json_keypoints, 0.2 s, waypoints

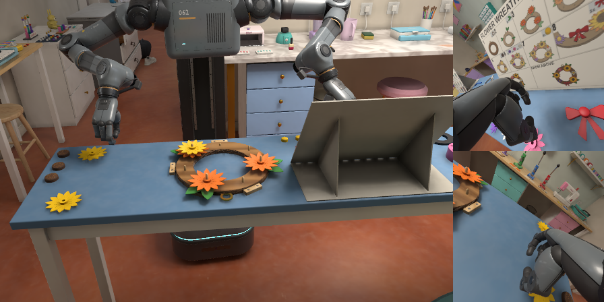R 454 -335 54, 0 1 -100, 96 -27 0, 12, tips 17 27 108, 26 66 109, 6 44 75, -13 40 67. L 524 378 87, 0 0 -100, -82 -58 0, 12, tips 17 -26 107, 26 -66 109, 6 -43 75, -13 -41 67. Base. Camera 1541 -133 603, -86 13 -49, 16 99 -2
{"right": {"points": [454.0, -335.3, 174.2, 439.0, -330.3, 54.2, 469.6, -338.9, 54.2], "thumb": [17.1, 26.7, 107.8], "index": [25.7, 66.1, 109.0], "middle": [5.6, 43.8, 75.0], "ring": [-13.1, 40.3, 66.8]}, "left": {"points": [524.2, 378.3, 206.7, 511.2, 368.8, 86.7, 537.5, 387.4, 86.7], "thumb": [17.3, -26.2, 107.5], "index": [25.7, -66.2, 109.2], "middle": [5.6, -43.5, 74.5], "ring": [-13.1, -40.5, 66.6]}, "base": [0.0, 0.0, 0.000]}

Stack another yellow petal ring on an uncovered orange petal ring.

{"right": {"points": [442.0, -379.1, 163.9, 426.8, -374.7, 43.9, 457.2, -383.4, 43.9], "thumb": [17.4, 26.4, 107.2], "index": [25.6, 65.7, 108.6], "middle": [5.6, 44.3, 75.0], "ring": [-13.1, 40.2, 67.1]}, "left": {"points": [524.3, 377.8, 207.2, 511.7, 368.6, 87.2, 537.3, 386.7, 87.3], "thumb": [17.0, -26.8, 107.7], "index": [25.9, -66.3, 109.5], "middle": [5.6, -43.7, 73.7], "ring": [-13.2, -40.5, 66.7]}, "base": [0.0, 0.0, -0.001]}
